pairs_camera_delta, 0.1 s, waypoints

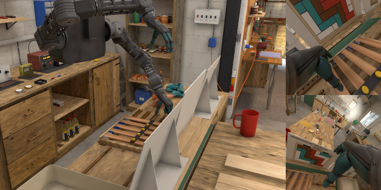R 86 -224 1374, -2 93 35, 77 24 -59, 96, tips 15 -12 123, 21 106 124, 4 106 125, -13 107 122. L 126 129 1738, -10 96 25, -78 -23 59, 69, tips 15 10 124, 17 -105 124, 5 -43 79, -10 -40 66. Base. Camera 866, 2 -93 -35

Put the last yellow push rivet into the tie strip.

R: position x=+0 y=+0 z=+0 | L: position x=+0 y=+0 z=+0 rotation rx=-0.5 ry=+0.2 rz=+0.2 grip=+2 thumb thumb_x=+0 thumb_y=+2 thumb_z=+0 index index_x=-2 index_y=-2 index_z=-1 middle middle_x=+1 middle_y=+0 middle_z=-5 ring ring_x=+0 ring_y=+0 ring_z=+0 | base forward=+0 left=-1 turn_left=+0.0
